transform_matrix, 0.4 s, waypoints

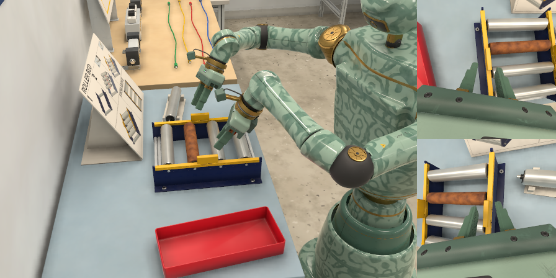R 542 -313 129, 53 17 -83, 0 -98 -20, 34. L 566 -55 162, 46 -28 -84, -52 -85 1, 34. Camera 936 873 879, -28 -77 -58, -94 35 -2
right matrix: 0.846 0.001 0.532 0.542 -0.104 -0.981 0.167 -0.313 0.522 -0.196 -0.830 0.129; gripper: 0.034
left matrix: 0.721 -0.520 0.458 0.566 -0.435 -0.854 -0.284 -0.055 0.539 0.006 -0.842 0.162; gripper: 0.034

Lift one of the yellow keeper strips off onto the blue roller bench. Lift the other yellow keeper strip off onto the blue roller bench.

right matrix: 0.854 -0.234 0.466 0.543 -0.202 -0.972 -0.117 -0.296 0.480 0.006 -0.877 0.130
left matrix: 0.821 -0.244 0.516 0.600 -0.207 -0.970 -0.130 -0.083 0.532 0.000 -0.847 0.137
